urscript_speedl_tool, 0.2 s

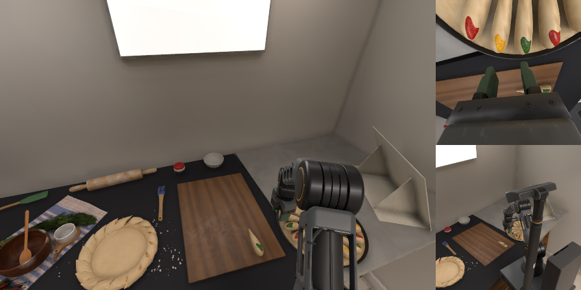R 258 666 524, 0 100 0, 24 0 -97, 44. Base. Camera 739, 0 54 84, 100 0 0

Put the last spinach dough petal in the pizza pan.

speedl(in_tool([-0.121, 0.078, 0.010, 0.02, -0.02, -1.35]), a=5)
rq_move(135)
set_base([0.000, 0.000, 0.00])
